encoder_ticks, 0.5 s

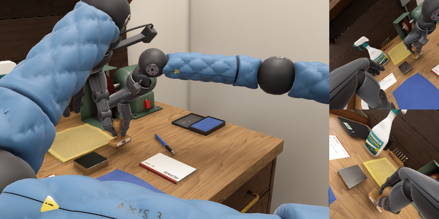R joints 100 3 -80 47 -113 63 -153, 745 -3 62, 0 0 -100, 94 34 0, 6, tips 17 34 123, 24 56 125, 6 57 125, -13 50 121. L joints 107 38 -67 102 67 -98 57, 596 179 202, 0 0 -100, -100 0 0, 96, tips 17 13 122, 29 -106 123, 6 -107 125, -18 -107 121. Torso joints 242. Camera 108 479 424, 65 -68 -36, -73 -69 -2
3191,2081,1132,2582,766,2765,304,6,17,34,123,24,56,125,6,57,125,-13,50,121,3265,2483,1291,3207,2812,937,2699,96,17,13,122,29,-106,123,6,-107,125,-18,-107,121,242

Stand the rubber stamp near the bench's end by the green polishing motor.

3195,2092,1134,2599,767,2772,310,0,19,47,119,23,47,122,6,53,123,-13,50,121,3265,2482,1291,3207,2812,937,2699,96,17,13,122,29,-106,123,6,-107,125,-18,-107,121,242
